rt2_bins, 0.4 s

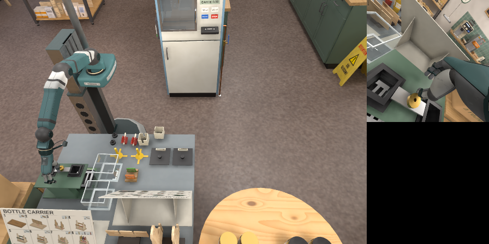R 82 -767 945, -1 0 -100, 3 -100 0, 42, tips 19 23 124, 23 81 126, 6 80 125. Base. Camera 875 -1286 2067, -11 64 -76, 99 12 -5

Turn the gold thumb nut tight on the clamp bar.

0 126 145 128 128 128 127 111 125 122 128 128 128 128 128 128 128 128 128 128
